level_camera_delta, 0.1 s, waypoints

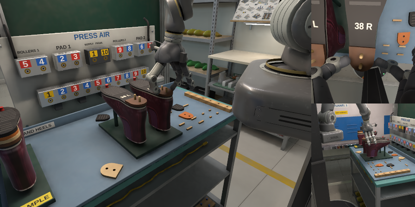R 31 268 692, -14 99 4, 76 8 64, 56, tips 0 -41 165, 30 115 164, 0 38 166, -30 116 164. Base. Camera 479, -1 42 91, 100 2 0

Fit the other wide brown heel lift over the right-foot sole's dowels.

R500496500500500500499t500500499i500506496m500500500r500504496 B500500500
